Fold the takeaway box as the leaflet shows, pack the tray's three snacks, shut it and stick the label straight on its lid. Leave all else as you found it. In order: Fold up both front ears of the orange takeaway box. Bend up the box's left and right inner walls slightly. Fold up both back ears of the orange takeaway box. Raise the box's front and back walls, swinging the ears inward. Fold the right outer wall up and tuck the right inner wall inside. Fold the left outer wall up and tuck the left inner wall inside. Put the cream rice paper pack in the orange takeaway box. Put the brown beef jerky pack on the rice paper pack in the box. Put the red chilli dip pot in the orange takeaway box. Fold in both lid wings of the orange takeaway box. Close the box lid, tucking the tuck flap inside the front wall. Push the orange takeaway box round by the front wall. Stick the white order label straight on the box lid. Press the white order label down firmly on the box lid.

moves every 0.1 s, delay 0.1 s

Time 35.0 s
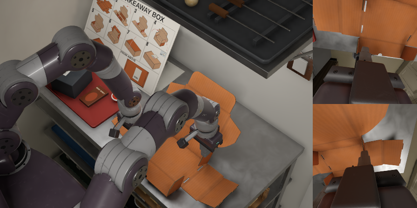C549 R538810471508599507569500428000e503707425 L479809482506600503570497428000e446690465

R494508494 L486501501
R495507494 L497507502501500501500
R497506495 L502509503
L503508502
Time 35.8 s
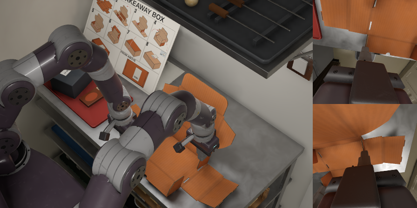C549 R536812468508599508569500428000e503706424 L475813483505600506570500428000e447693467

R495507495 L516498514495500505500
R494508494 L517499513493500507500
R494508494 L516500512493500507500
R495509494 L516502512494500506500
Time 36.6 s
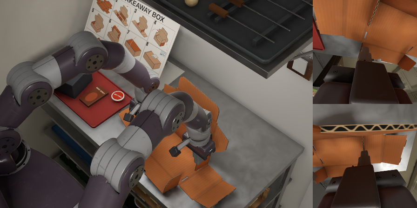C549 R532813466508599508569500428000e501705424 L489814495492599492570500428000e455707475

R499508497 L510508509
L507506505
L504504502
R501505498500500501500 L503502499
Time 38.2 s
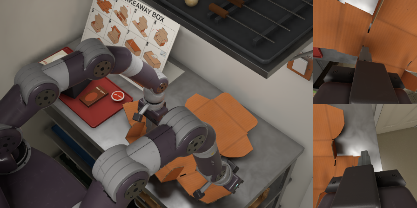C549 R562814443543583535567497426000e514703405 L494818498492599492570500428000e457712476

R504516495512498510500
R503516495511498510500
R502512496509498508500
R500508496507499507500
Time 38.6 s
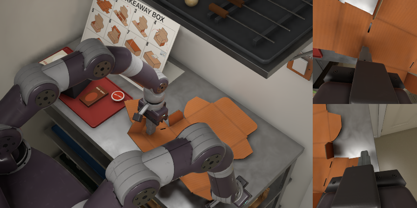C549 R565820441531581550568518429000e525710399 L494818498492599492570500428000e457712476

R499505497505500504500
R499502499503500502500
R499500500
hold
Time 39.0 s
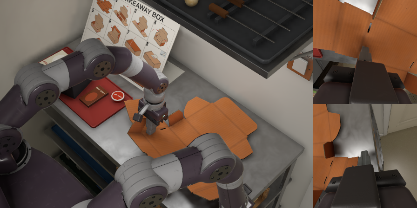C549 R565823440526579555567526431000e527712397 L494818498492599492570500428000e457712476

hold
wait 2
R498499500
R497498499
hold
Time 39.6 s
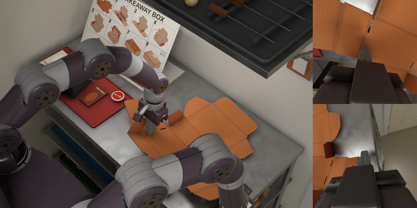C549 R565822440526579555567526431000e527712397 L494818498492599492570500428000e457712476

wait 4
R499499500
R500493499499501499500
R502477497495504495500
R500465497491507493500
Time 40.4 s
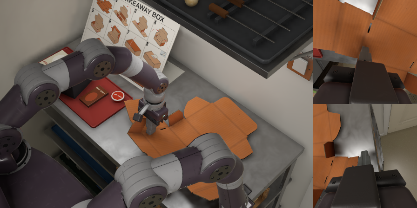C549 R565820439528580553566524429000e525708398 L494818498492599492570500428000e457712476

R494463499489508492500
R487469504488507494500
R480478512488505499500
R473487519490503504500
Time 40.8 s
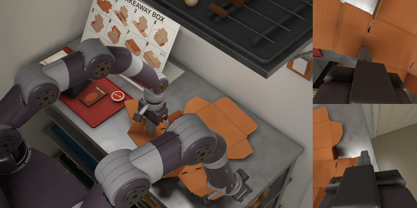C549 R562806440541584536560506420000e510695402 L494818498492599492570500428000e457712476

R468496524492500510500
R466502527493498514500
R466504527493499514500
R466505526492500513500
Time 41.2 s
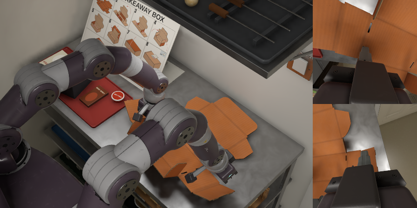C549 R549805450527593526559505419000e504694410 L494818498492599492570500428000e457712476

R466505526491500512500
R465505526490500511500
R466505525491500511500
R469507524493500510500
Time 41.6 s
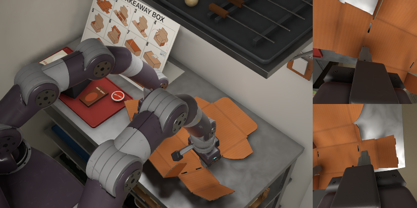C549 R534807462510599512558504418000e500698420 L494818498492599492570500428000e457712476

R472510521496500508500
R475513519500500506500
R476515518502500506500
R478516516503500505500
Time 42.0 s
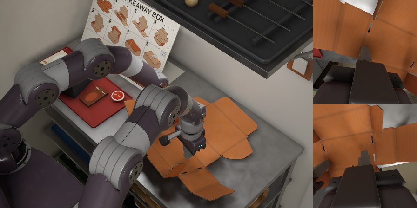C549 R522812472499600507557507418000e497705428 L494818498492599492570500428000e457712476

R483518511503500504500
R488519506
R493520501501500501500
R496519498
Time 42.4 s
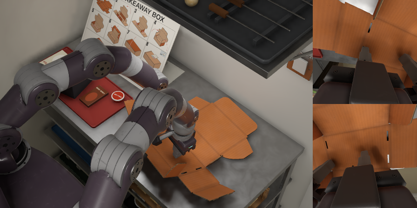C549 R515820477494599510557512419000e497712431 L494818498492599492570500428000e457712476

R497517497
R498513498 L497492498501500499500
R499510498e504505507 L492474495502502498500e497493497
R498507498 L483464490503505496500
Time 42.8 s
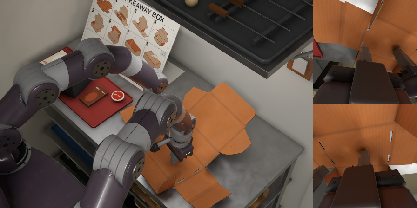C549 R514828476493599510557512419000e498716433 L493816497493600493569500428000e454707474

R498505498 L467475485506509492500
R498506498 L459490483508510491500
L465499486506508493500
L477503490504506496500
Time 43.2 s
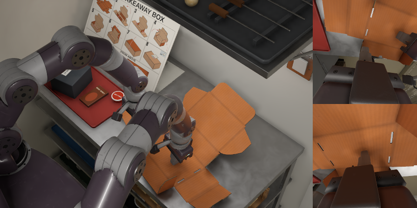C549 R514828476494599511557513419000e498716434 L479807491504600503560500420000e443692468

L487505494
L494504496
L498502498
hold
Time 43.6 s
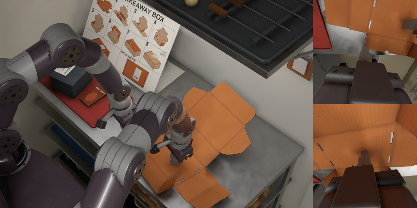C549 R514828476494599511557512419000e498716434 L475809489507600505557500418000e441692467

hold
R498507498 L499504501502500496500
R498508498 L498508503505501492500
L499508503504501494500
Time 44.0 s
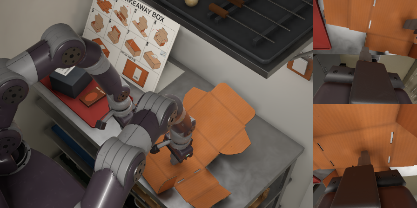C549 R514828476494599511557512419000e498716434 L474811490511599507556500417000e441693467

L501506503
L503505502
L504505502
L508504506499500501500
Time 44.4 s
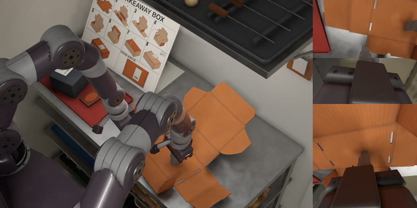C549 R514828476494599511557512419000e498717434 L474813490514599509556500417000e441694468

L514502509498500502500
L517503510496500505500
L518505510494500509500
L517507508493500510500
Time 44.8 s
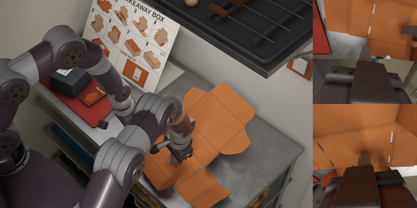C549 R514828476494599511557513419000e498717434 L479810493509599505556499417000e444696470

R499505498 L514509506494499509500
R502490497498500500500 L507509503496499506500
R507472495497501499500 L501509500498500503500
R516461494498501498500
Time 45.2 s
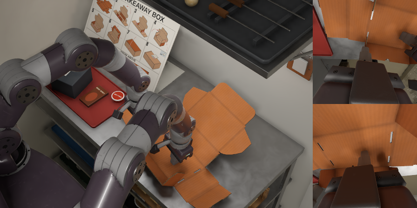C549 R515825475494599509557511418000e498712432 L485810496498600498556500417000e448700472

R522461492498500496500
R530468491498500495500
R537474491498501494500
R541479492498501494500
